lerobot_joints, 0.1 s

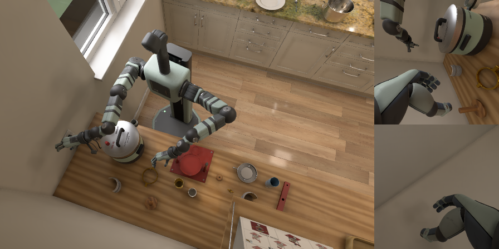R joints 120 -13 29 30 72 8 -9, 727 -218 379, 46 -51 -73, 53 -50 68, 50, tips 13 8 104, 20 71 105, 5 71 105, -8 34 56. L joints 151 61 41 108 31 -17 -108, 547 249 284, 53 6 -84, -36 92 -16, 44, tips 13 -10 104, 18 -67 105, 3 -67 105, -10 -68 102. Torso joints 746. Base. Camera 709 510 1527, -33 -18 -93, -47 88 0
{"right_j1.pos": 119.6, "right_j2.pos": -13.3, "right_j3.pos": 29.4, "right_j4.pos": 29.9, "right_j5.pos": 71.7, "right_j6.pos": 8.3, "right_j7.pos": -8.8, "right_grip.pos": 62, "right_thumb_x.pos": 12.9, "right_thumb_y.pos": 7.9, "right_thumb_z.pos": 104.3, "right_index_x.pos": 20.0, "right_index_y.pos": 70.9, "right_index_z.pos": 105.4, "right_middle_x.pos": 5.4, "right_middle_y.pos": 70.7, "right_middle_z.pos": 105.2, "right_ring_x.pos": -8.3, "right_ring_y.pos": 33.6, "right_ring_z.pos": 55.5, "left_j1.pos": 150.7, "left_j2.pos": 60.6, "left_j3.pos": 41.0, "left_j4.pos": 108.1, "left_j5.pos": 30.6, "left_j6.pos": -17.0, "left_j7.pos": -107.8, "left_grip.pos": 55, "left_thumb_x.pos": 12.7, "left_thumb_y.pos": -10.5, "left_thumb_z.pos": 104.4, "left_index_x.pos": 18.1, "left_index_y.pos": -67.1, "left_index_z.pos": 104.8, "left_middle_x.pos": 3.4, "left_middle_y.pos": -67.3, "left_middle_z.pos": 104.9, "left_ring_x.pos": -10.4, "left_ring_y.pos": -67.6, "left_ring_z.pos": 102.1, "t1.pos": 746.1, "forward.pos": 0.0, "left.pos": 0.0, "turn_left.pos": 0.0}

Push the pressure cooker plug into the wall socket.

{"right_j1.pos": 120.2, "right_j2.pos": -12.8, "right_j3.pos": 29.8, "right_j4.pos": 31.4, "right_j5.pos": 71.8, "right_j6.pos": 8.8, "right_j7.pos": -8.3, "right_grip.pos": 62, "right_thumb_x.pos": 13.6, "right_thumb_y.pos": 7.3, "right_thumb_z.pos": 104.4, "right_index_x.pos": 20.1, "right_index_y.pos": 71.3, "right_index_z.pos": 105.4, "right_middle_x.pos": 5.4, "right_middle_y.pos": 70.9, "right_middle_z.pos": 105.3, "right_ring_x.pos": -8.3, "right_ring_y.pos": 33.6, "right_ring_z.pos": 55.6, "left_j1.pos": 150.8, "left_j2.pos": 60.6, "left_j3.pos": 41.0, "left_j4.pos": 108.1, "left_j5.pos": 30.6, "left_j6.pos": -17.0, "left_j7.pos": -107.8, "left_grip.pos": 55, "left_thumb_x.pos": 12.9, "left_thumb_y.pos": -10.8, "left_thumb_z.pos": 104.4, "left_index_x.pos": 18.1, "left_index_y.pos": -67.2, "left_index_z.pos": 104.8, "left_middle_x.pos": 3.5, "left_middle_y.pos": -67.4, "left_middle_z.pos": 104.9, "left_ring_x.pos": -10.4, "left_ring_y.pos": -67.8, "left_ring_z.pos": 102.1, "t1.pos": 746.1, "forward.pos": 0.0, "left.pos": 0.0, "turn_left.pos": 0.0}
